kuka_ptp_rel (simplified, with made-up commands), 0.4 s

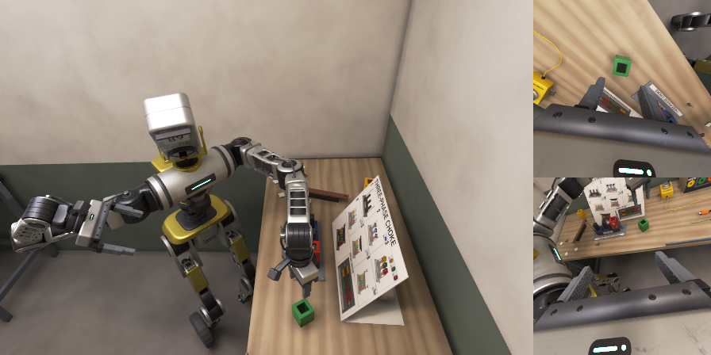R joints 93 109 -44 127 -30 79 -17, 245 -264 395, 38 72 -58, 83 -54 -13, 110. L joints 100 2 -89 44 -84 98 -60, 566 33 208, 0 0 -100, -97 23 0, 59. Torso joints 419. Base. Camera 916 -293 988, -63 45 -63, 63 77 -8

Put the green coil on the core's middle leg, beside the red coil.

R: PTP_REL {A1 0.03, A2 0.06, A3 -0.04, A4 0.01, A5 0.03, A6 0.01, A7 -0.05}
L: PTP_REL {A1 -7.42, A2 3.13, A3 -2.84, A4 5.48, A5 -3.13, A6 -7.54, A7 2.58}
L: GRIP(75.9)
